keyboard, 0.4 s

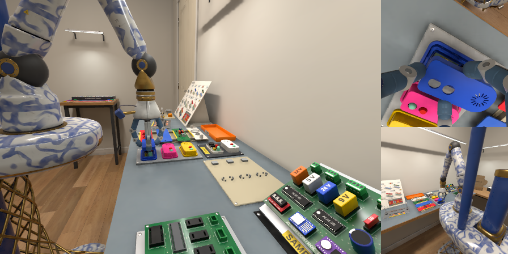R -139 210 555, 1 100 0, -25 0 97, 47, tips 0 -31 146, 28 15 146, -27 16 146. Base. Camera 265, 0 26 97, 100 -2 0

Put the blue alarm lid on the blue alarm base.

> d1 f22 s2 x15 thumb 0 -2 0 index 3 2 1 middle -2 1 0
